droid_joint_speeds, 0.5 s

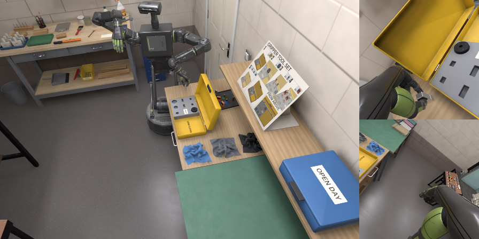R joints -17 134 60 103 -67 83 -131, 406 -214 505, 0 0 -100, 100 0 0, 96, tips 15 -12 123, 21 106 124, 4 106 125, -13 107 122, -28 104 102. L joints 101 40 -112 115 72 -105 148, 437 242 141, 0 0 -100, -27 -96 0, 3, tips 15 -34 124, 16 -58 125, 7 -45 63, -10 -43 56, -22 -42 51. Torso joints 422. Base. Camera 2005 266 1397, -68 -4 -73, 0 100 -6

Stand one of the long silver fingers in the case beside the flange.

[0.00, 0.00, 0.00, 0.00, 0.00, 0.00, 0.00, 0.00, 0.000, 0.000, 0.000, 0.000, 0.000, 0.000, 0.000, 0.000, 0.000, 0.000, 0.000, 0.000, 0.000, 0.000, 0.000, -0.12, -0.34, 0.01, -1.03, 0.17, 0.04, -0.12, 1.00, 0.000, 0.000, 0.000, 0.000, 0.000, 0.000, 0.000, 0.000, 0.000, 0.000, 0.000, 0.000, 0.000, 0.000, 0.000, 0.000, 0.000, 0.000, 0.000]
